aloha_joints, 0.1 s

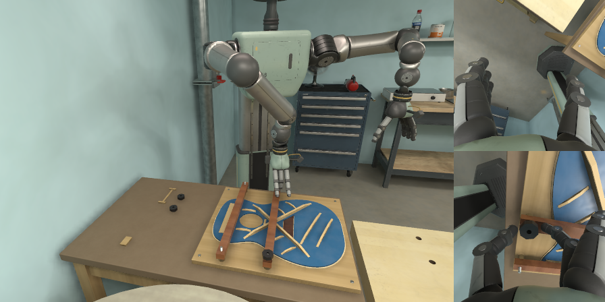R joints 91 -1 -133 117 -50 -18 -150, 298 -22 76, 0 0 -100, 99 -16 0, 40, tips 0 -29 145, 23 100 131, 0 28 147, -23 100 131. L joints 133 81 -137 127 -83 3 -137, 371 415 275, -1 1 -100, 0 -100 -1, 126, tips 0 76 145, 23 -74 147, 0 -74 147, -23 -74 147. Torso joints 930. Base. Camera 1226 -391 670, -90 15 -41, 17 98 -3
[2.328, 1.408, -2.392, 2.210, -1.457, 0.046, -2.386, 1.00, 0.000, 0.076, 0.145, 0.023, -0.074, 0.147, 0.000, -0.074, 0.147, -0.023, -0.074, 0.147, 1.581, -0.017, -2.328, 2.043, -0.866, -0.316, -2.614, 0.31, 0.000, -0.029, 0.145, 0.023, 0.100, 0.131, 0.000, 0.028, 0.147, -0.023, 0.100, 0.131, 0.930, 0.000, 0.000, 0.000]

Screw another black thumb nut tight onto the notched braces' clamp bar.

[2.328, 1.408, -2.392, 2.210, -1.457, 0.046, -2.386, 1.00, 0.000, 0.076, 0.145, 0.023, -0.074, 0.147, 0.000, -0.074, 0.147, -0.023, -0.074, 0.147, 1.580, -0.017, -2.328, 2.042, -0.867, -0.315, -2.610, 0.29, 0.000, -0.027, 0.145, 0.023, 0.103, 0.129, 0.000, 0.025, 0.147, -0.023, 0.103, 0.129, 0.930, 0.000, 0.000, 0.000]
